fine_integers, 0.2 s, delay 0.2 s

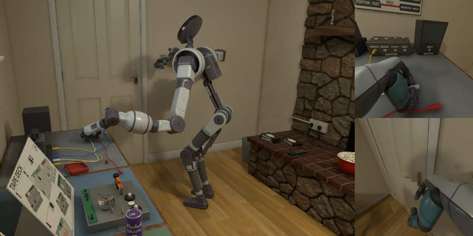R 605 -398 1114, 14 56 -82, 96 -26 -1, 14, tips 24 35 133, 26 83 135, 9 55 93. L 509 818 791, 44 -37 -82, -64 -77 1, 0, tips 24 -42 133, 28 -68 136, 9 -54 83. Base. Camera -670 2229 1446, 36 -89 -28, -93 -38 1
60511,-39812,111377,-21354,-16251,-6617,1355,2428,3457,13289,2599,8253,13509,885,5451,9301,50944,81779,79096,26444,-9495,8361,0,2439,-4169,13324,2759,-6837,13581,874,-5426,8298,0,0,0

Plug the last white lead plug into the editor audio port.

60509,-39827,111367,-21344,-16239,-6633,1355,2428,3457,13288,2599,8253,13509,885,5451,9301,50944,81783,81863,26440,-9512,8364,18,2465,-4534,13197,2789,-6474,13421,873,-5525,8067,-2,23,2
